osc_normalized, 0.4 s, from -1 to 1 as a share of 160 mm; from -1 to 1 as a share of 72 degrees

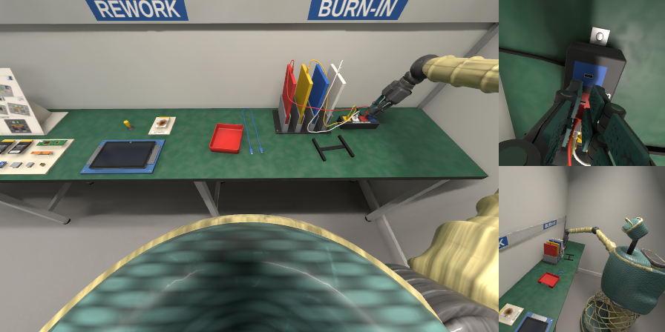R 838 -633 81, 6 29 -95, -99 11 -3, 12. Base. Camera 123 -1 609, 58 0 -81, 0 -100 0

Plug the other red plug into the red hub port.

[-0.006, 0.002, -0.037, 0.000, 0.000, 0.000, 0.89, 0.000, 0.000, 0.000]
